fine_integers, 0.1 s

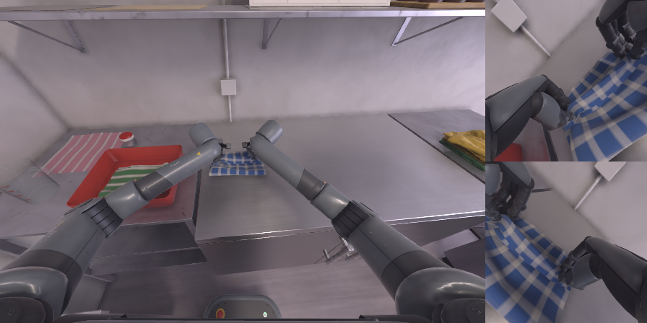R 680 -57 32, -3 -1 -100, 98 20 -3, 0, tips 17 37 124, 24 53 125, 6 53 126, -13 48 121. L 669 114 32, -2 1 -100, -100 9 2, 0, tips 17 -38 122, 24 -55 125, 6 -54 125, -13 -49 121. Base. Head 0 46. Camera 131 0 558, 70 0 -72, 0 -100 0
67996,-5710,3230,-19795,-24154,355,32,1654,3654,12422,2402,5331,12527,560,5341,12551,-1268,4844,12138,66939,11422,3240,21128,-23167,-318,0,1698,-3797,12250,2421,-5521,12487,560,-5363,12505,-1272,-4876,12112,0,0,0,21,7997

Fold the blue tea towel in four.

68018,-5911,3210,-19820,-24164,356,1322,1654,2754,12322,2502,6731,12527,560,6841,12550,-1468,6744,12138,66958,11626,3219,21198,-23152,-345,1324,1698,-2697,12350,2521,-6721,12487,560,-6564,12505,-1472,-7076,12312,0,0,0,48,7990
